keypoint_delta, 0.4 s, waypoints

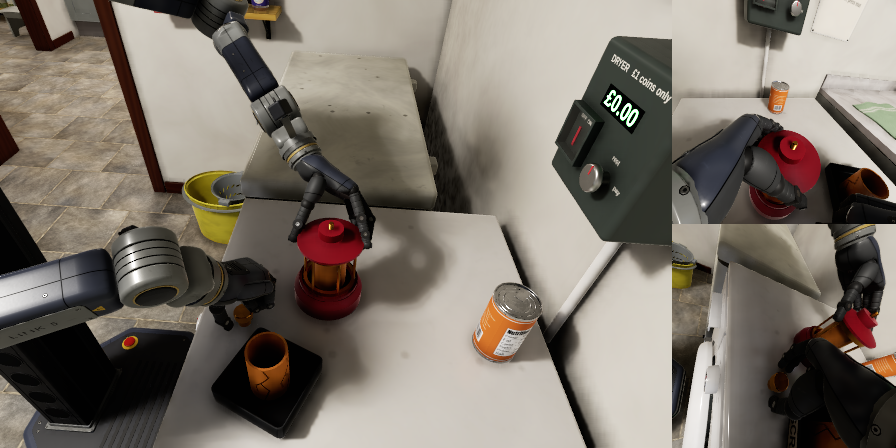R -124 525 380, 0 100 0, 61 0 79, 44, tips 15 17 125, 24 76 125, 6 77 125, -10 40 66, -21 39 60. L 12 428 451, -7 66 -75, -100 0 9, 96, tips 14 11 123, 20 -105 124, 4 -95 126, -12 -93 122, -27 -93 108. Base. Camera 556, 3 66 75, 100 -5 0

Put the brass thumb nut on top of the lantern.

R500503500505499508494499493t500509499i500492500m500493500r500500500l500500500 L499501500516499499486499502t502479504i499512503m501509500r500500500l500499499 B500500500
